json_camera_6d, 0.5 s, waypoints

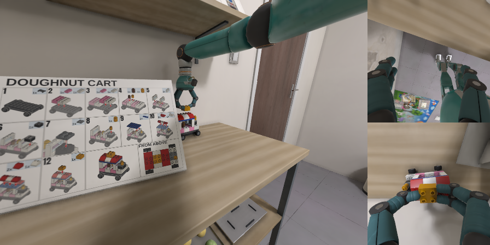R 9 -64 590, 1 96 27, -84 15 -52, 26, tips 0 -23 129, 12 20 130, -12 20 130. L -390 48 -113, -1 96 27, 69 -18 70, 126, tips 0 75 145, 12 -74 147, -12 -74 147. Base. Head -46 15. Camera 238, 0 -96 -27
{"right": {"position": [0.009, -0.064, 0.590], "rotation": [0.538, 0.218, -0.814, -0.843, 0.154, -0.515], "gripper": 0.026, "thumb": [0.000, -0.023, 0.129], "index": [0.012, 0.020, 0.130], "middle": [-0.012, 0.020, 0.130]}, "left": {"position": [-0.390, 0.048, -0.113], "rotation": [-0.720, -0.192, 0.667, 0.694, -0.185, 0.696], "gripper": 0.126, "thumb": [0.000, 0.075, 0.145], "index": [0.012, -0.074, 0.147], "middle": [-0.012, -0.074, 0.147]}, "base": [0.000, 0.000, 0.000], "head": [-0.801, 0.268]}

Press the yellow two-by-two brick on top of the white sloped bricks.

{"right": {"position": [-0.006, -0.063, 0.603], "rotation": [0.584, 0.217, -0.782, -0.812, 0.171, -0.559], "gripper": 0.011, "thumb": [0.000, -0.011, 0.123], "index": [0.012, 0.010, 0.126], "middle": [-0.012, 0.010, 0.126]}, "left": {"position": [-0.390, 0.048, -0.114], "rotation": [-0.720, -0.192, 0.667, 0.694, -0.186, 0.696], "gripper": 0.126, "thumb": [0.000, 0.075, 0.145], "index": [0.012, -0.074, 0.147], "middle": [-0.012, -0.074, 0.147]}, "base": [0.000, 0.000, 0.000], "head": [-0.799, 0.269]}
